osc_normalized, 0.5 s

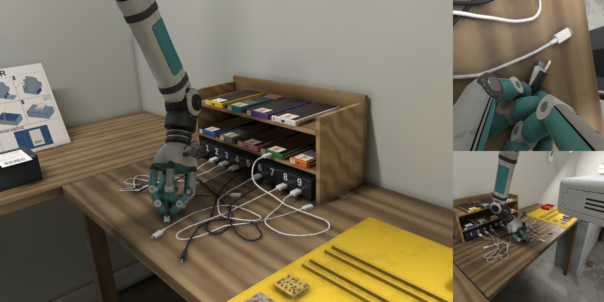R 465 46 11, -42 -43 -80, -63 77 -8, 8, tips 0 -9 143, -21 7 90, 7 10 147, 15 4 114, 10 -7 116. Base. Camera 165 -793 459, 45 83 -34, 86 -50 -7

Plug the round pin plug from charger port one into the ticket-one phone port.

[-0.006, 0.006, 0.007, -0.001, 0.001, 0.007, 0.91, 0.000, 0.000, 0.000, 0.000, 0.000, 0.000, 0.000, 0.000, 0.000, 0.000, 0.000, 0.000, 0.000, 0.000, 0.000, 0.000, 0.000, 0.000]
